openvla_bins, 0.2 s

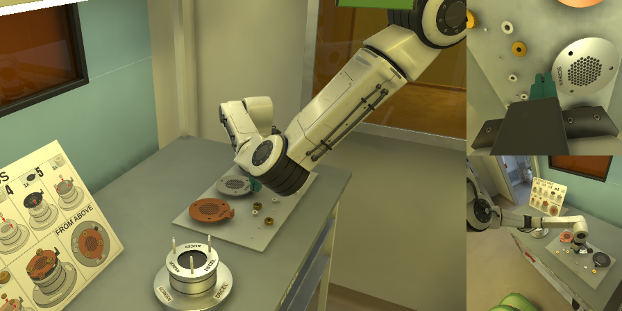R 65 85 1257, 0 89 45, -89 -21 41, 3. Base. Camera 688, 0 -89 -45

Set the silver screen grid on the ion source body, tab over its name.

128 117 122 128 129 128 0 128 128 128
